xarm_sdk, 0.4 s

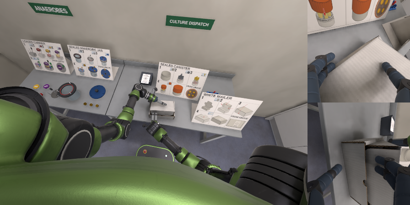R 388 61 905, 78 11 -61, 60 8 79, 70, tips 0 -45 145, 12 43 147, -12 42 147. L 540 36 927, 23 -58 -78, -55 -74 39, 100, tips 0 59 145, 12 -58 147, -12 -58 146. Base. Camera 94 12 1789, 44 8 -89, 18 -98 0
right.set_servo_cartesian([388.4, 60.9, 904.8, 127.6, 0.0, 98.0])
right.set_gripper_position(470)
right.move_thumb(0.0, -44.7, 145.3)
right.move_index(11.5, 42.6, 146.8)
right.move_middle(-11.5, 41.8, 146.7)
left.set_servo_cartesian([540.0, 36.3, 926.6, 153.3, -29.5, -22.6])
left.set_gripper_position(677)
left.move_thumb(0.0, 59.0, 145.4)
left.move_index(11.5, -58.5, 146.7)
left.move_middle(-11.5, -58.5, 146.2)
base.move(0.0, 0.0, 0.0)

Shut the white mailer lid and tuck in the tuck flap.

right.set_servo_cartesian([388.1, 61.0, 900.3, 128.0, -0.1, 97.9])
right.set_gripper_position(482)
right.move_thumb(0.0, -44.6, 145.2)
right.move_index(11.5, 43.9, 147.1)
right.move_middle(-11.5, 44.2, 146.6)
left.set_servo_cartesian([537.4, 36.3, 924.9, 154.6, -29.5, -23.7])
left.set_gripper_position(661)
left.move_thumb(0.0, 59.1, 145.8)
left.move_index(11.5, -58.4, 146.8)
left.move_middle(-11.5, -55.1, 146.8)
base.move(-0.1, 0.0, 0.0)
